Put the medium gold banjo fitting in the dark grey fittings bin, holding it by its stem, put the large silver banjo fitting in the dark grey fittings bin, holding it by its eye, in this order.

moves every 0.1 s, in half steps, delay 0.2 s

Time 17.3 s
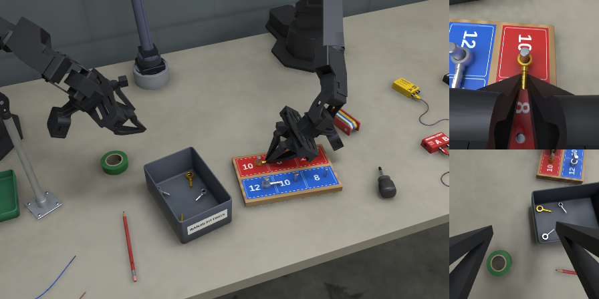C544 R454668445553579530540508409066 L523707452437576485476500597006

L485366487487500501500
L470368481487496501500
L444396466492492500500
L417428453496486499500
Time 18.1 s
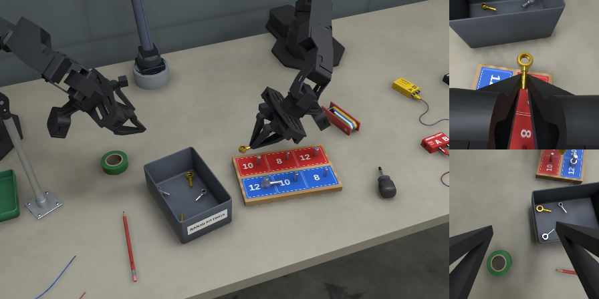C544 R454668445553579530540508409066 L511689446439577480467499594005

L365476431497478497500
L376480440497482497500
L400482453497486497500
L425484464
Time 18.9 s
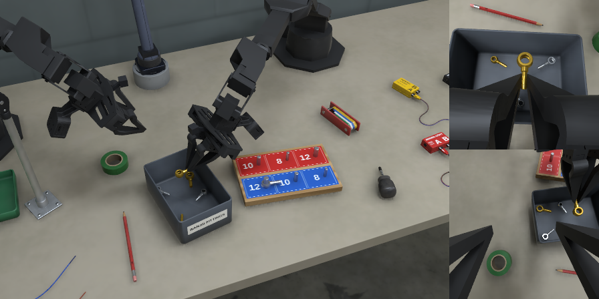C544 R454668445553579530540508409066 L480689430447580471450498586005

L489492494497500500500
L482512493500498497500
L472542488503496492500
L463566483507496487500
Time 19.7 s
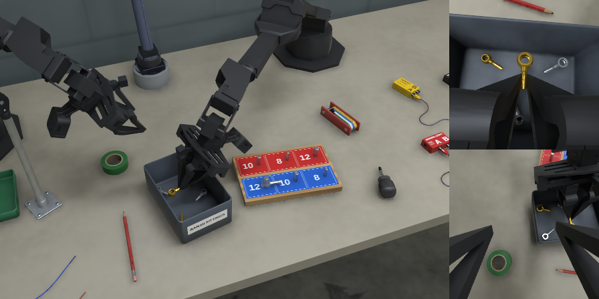C544 R454668445553579530540508409066 L475701427454585474447498585005

L492498494497500500508
hold
hold
hold
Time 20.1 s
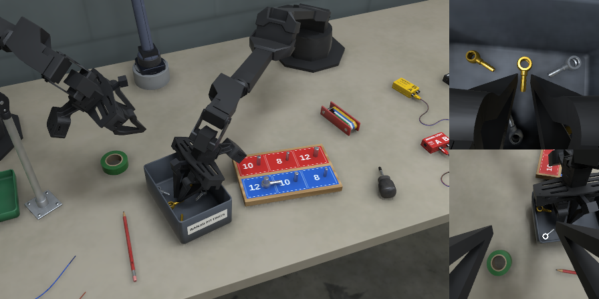C544 R454668445553579530540508409066 L473708427457587475447498585013

hold
L499442496491500506500
L504406496489502508500
L520368497484504513500
L537322495477504520503
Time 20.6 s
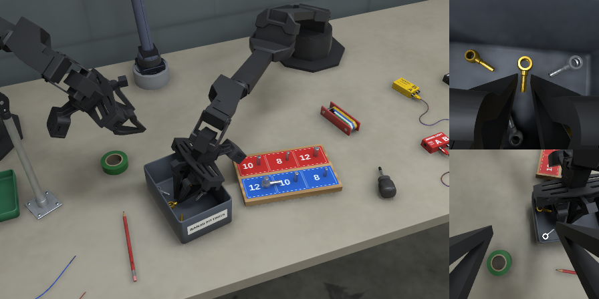C544 R454668445553579530540508409066 L473709427457587475447497585013

L562312498474506522500
L586326505474508525510
L610362509477512522500
L629396514480512520507
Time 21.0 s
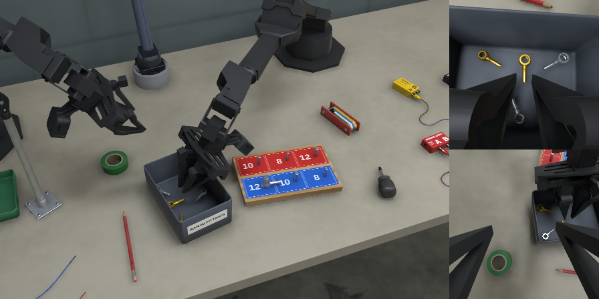C544 R454668445553579530540508409066 L477699428452584474450497586017

L638424518481512515500
L641444524484508513505
L638454524486506508500
L633462521487504507500
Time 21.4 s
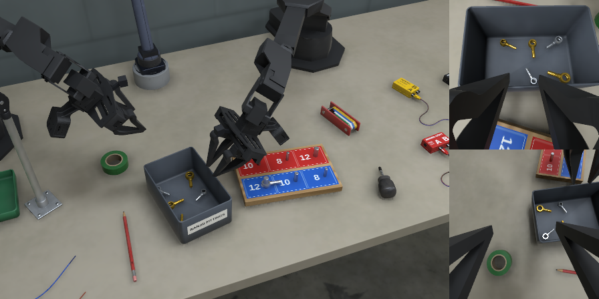C544 R454668445553579530540508409066 L495689431443578474458499591030

L616472515489504506500
L595480511
L568480506490502504500
L544474505
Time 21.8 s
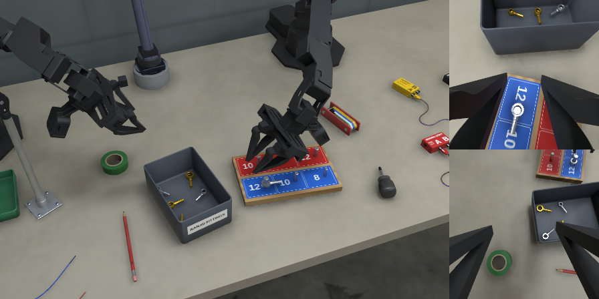C544 R454668445553579530540508409066 L515691434439576475462500592035

L524464502490500504500
hold
hold
hold
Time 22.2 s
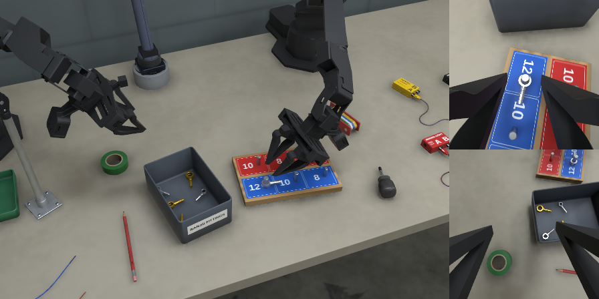C544 R454668445553579530540508409066 L524695436438575475462500593035

L493476493493502501500
L487500490494504500500
L480520489494506500500
L475540486494508500500
L476542487
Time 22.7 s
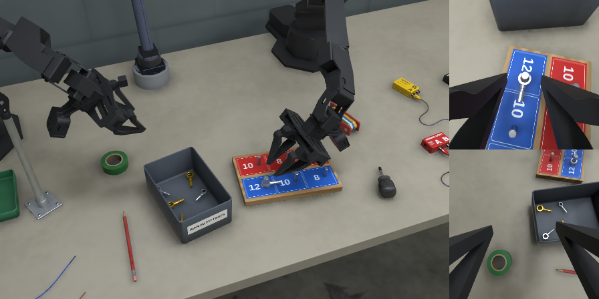C544 R454668445553579530540508409066 L524696436438574475463500593035

L480534486496506501500
L486520489
L490508490
hold
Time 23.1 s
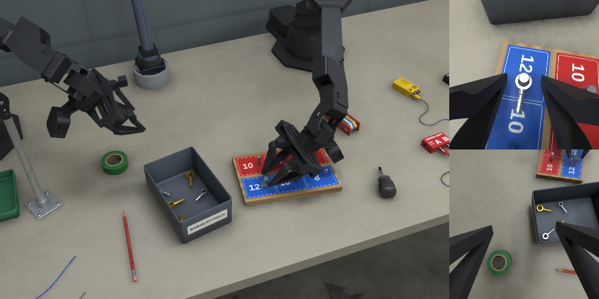C544 R454668445553579530540508409066 L521704435437575478466500594035

L496488490494500500500
L494488491494500500465
hold
hold
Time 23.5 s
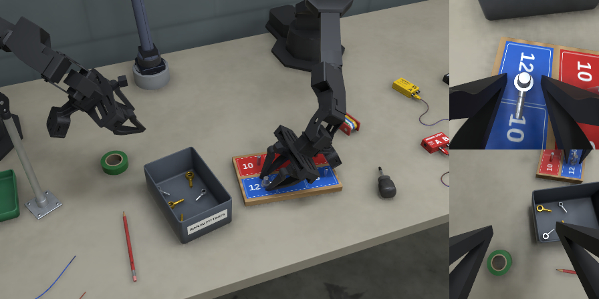C544 R454668445553579530540508409066 L521706435437574478467500595036

hold
hold
hold
hold
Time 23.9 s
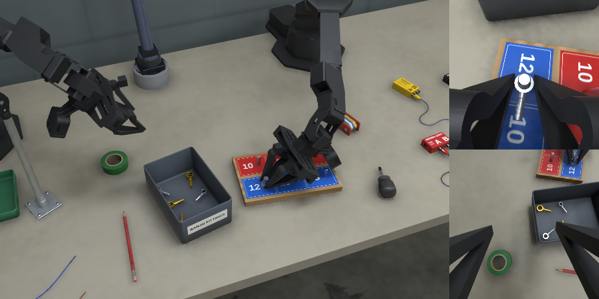C544 R454668445553579530540508409066 L520706435437574478467501595020

hold
L499458490492500500500
L499428487489500500500
L500398486487500501500
L497370486
L486346486484500501500
L469346483484496498500
L432376474487488496500
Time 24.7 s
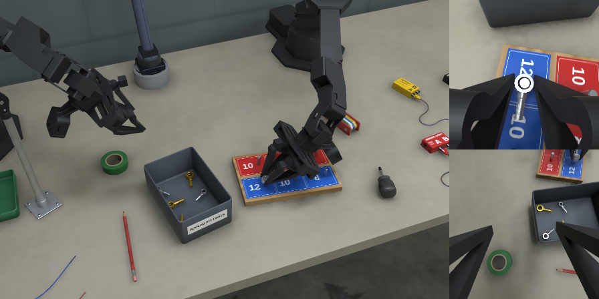C544 R454668445553579530540508409066 L520701435437575478467500594020

L396414465489482491500
L365440459490476487500
L348456456492472486500
L346474461494472486500
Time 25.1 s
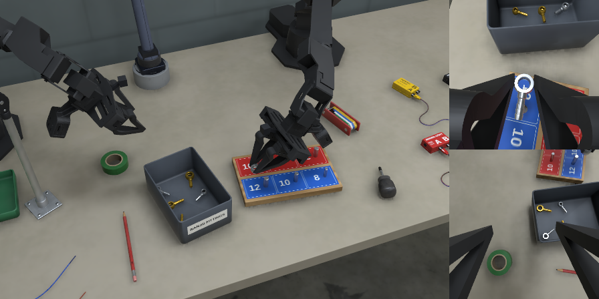C544 R454668445553579530540508409066 L512690431442577473460502592020

L355480466494476486500
L383482472492482489500
L412484479492488491500
L448484487
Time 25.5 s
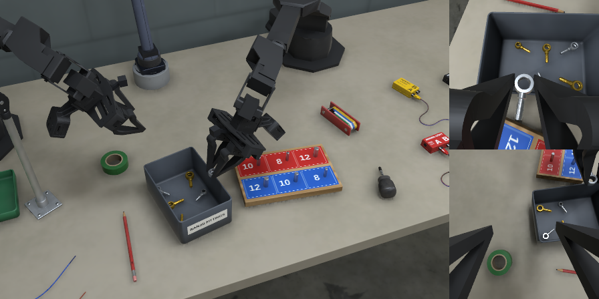C544 R454668445553579530540508409066 L490688426453581464446506584020

hold
hold
hold
L496488493496500499500
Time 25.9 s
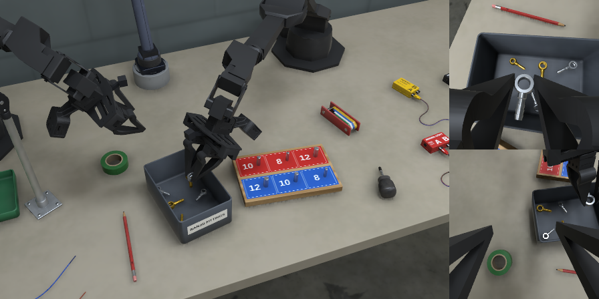C544 R454668445553579530540508409066 L481689424457582462443509582020

L494504491494500491500
L494526486493498482500
L493546482490496473500
L490558479489496469500
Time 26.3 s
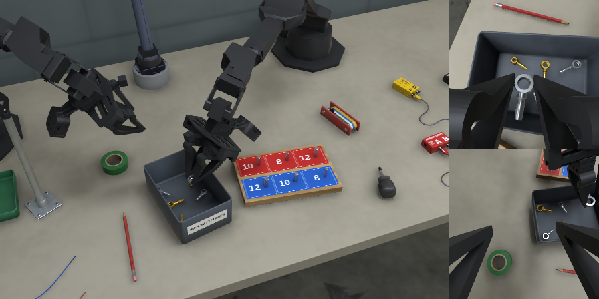C544 R454668445553579530540508409066 L482691423460583461443511582020

L490564479489498469500
L489554480489498474500
L489540486490500482500
L489518489
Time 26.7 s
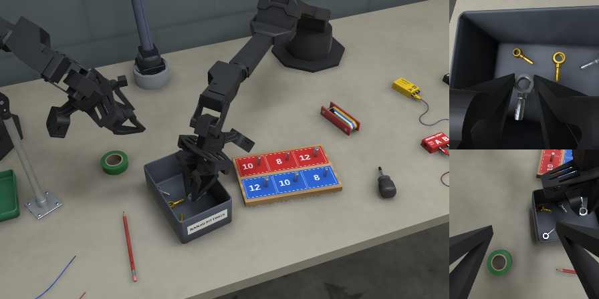C544 R454668445553579530540508409066 L481702421475587458444523580020

L490502490493500496510
L492488491494500500508
hold
hold
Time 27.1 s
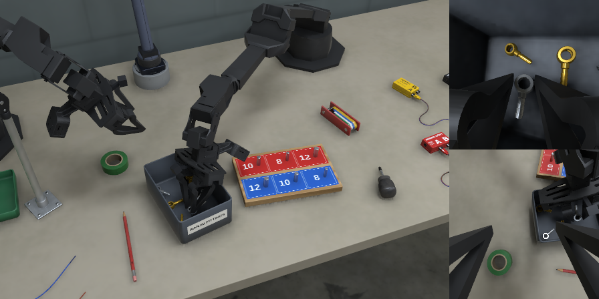C544 R454668445553579530540508409066 L481709420481588456446528579027

hold
hold
L499438496493500507500
L503400497491500511500
L510366501493502521500
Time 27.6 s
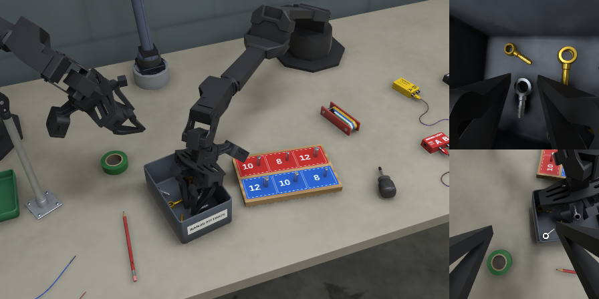C544 R454668445553579530540508409066 L480710420481588456446528579028

L515334507493504532506
L520312514495504544500
L522306528498504549526
L526310547500502551500
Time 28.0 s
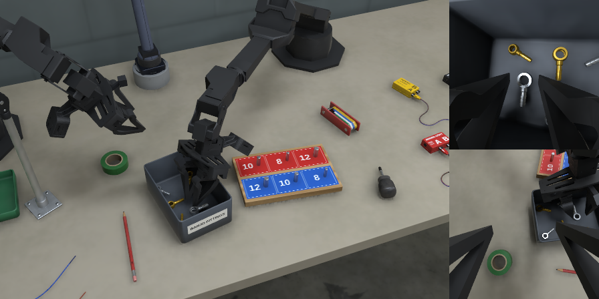C544 R454668445553579530540508409066 L482702422473587459445521581034

L528320562500502545524
L525340562497502537500
L519366554496500530500
L512396535
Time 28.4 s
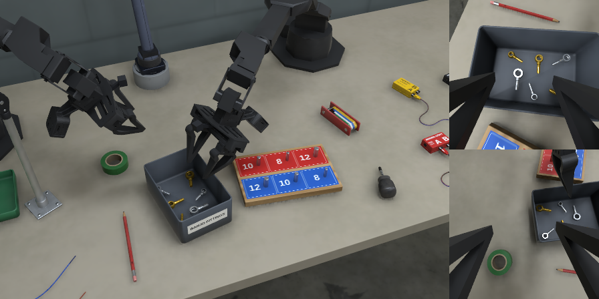C544 R454668445553579530540508409066 L485684429454581464444504583065

hold
hold
hold
hold
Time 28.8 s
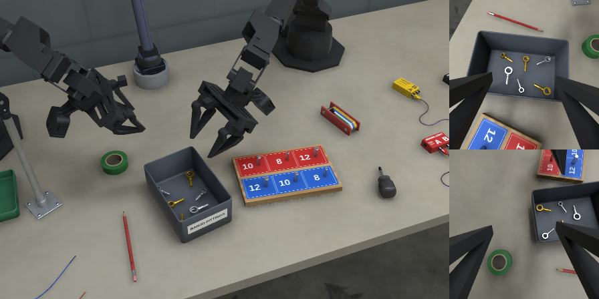C544 R454668445553579530540508409066 L487676435447578466444498583066

L503438500
hold
hold
hold
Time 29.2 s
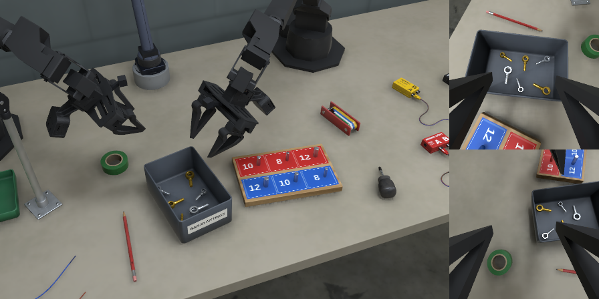C544 R454668445553579530540508409066 L487677435447578466444497583066

hold
hold
hold
hold
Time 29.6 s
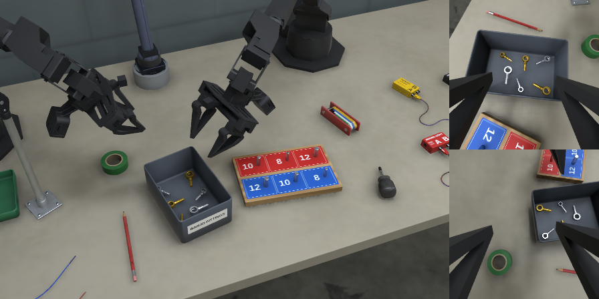C544 R454668445553579530540508409066 L487677435447578466444497583066

done
